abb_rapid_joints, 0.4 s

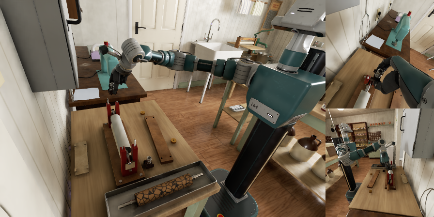R joints 85 47 -68 78 -132 106 -64, 655 -354 976, 28 13 -95, -1 -99 -14, 29, tips 15 26 124, 24 71 125, 6 71 125, -10 43 56, -22 42 51. Torso joints 598. Base. Camera 765 343 1339, -40 -74 -55, -90 42 10
MoveAbsJ [84.7,47.4,-68.0,78.0,-132.0,106.5,-64.5], vmax, fine, tool0;
g_MoveTo 29.3;
Set_thumb [14.7,26.3,124.0];
Set_index [23.9,70.6,125.0];
Set_middle [5.8,70.6,124.9];
Set_ring [-10.1,43.2,55.6];
Set_little [-22.0,42.0,50.8];
Set_torso [598.1];
Set_base [0.0,0.0,0.0];

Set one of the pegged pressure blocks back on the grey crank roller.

MoveAbsJ [80.8,47.4,-69.1,77.6,-133.2,102.1,-62.3], vmax, fine, tool0;
g_MoveTo 14.6;
Set_thumb [17.1,50.2,115.7];
Set_index [22.8,58.1,122.0];
Set_middle [5.4,57.8,120.4];
Set_ring [-10.2,43.5,55.5];
Set_little [-21.6,42.0,50.7];
